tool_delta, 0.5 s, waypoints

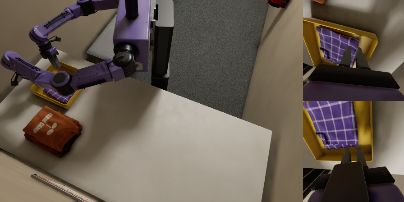R -562 1017 817, 17 96 -24, -88 26 40, 21. L -628 1017 674, 26 97 -3, -88 25 40, 20. Base. Camera 1093, 2 87 49, 100 -2 0

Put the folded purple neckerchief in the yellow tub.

R484493461490500499500 L478469489488500482493 B500500500
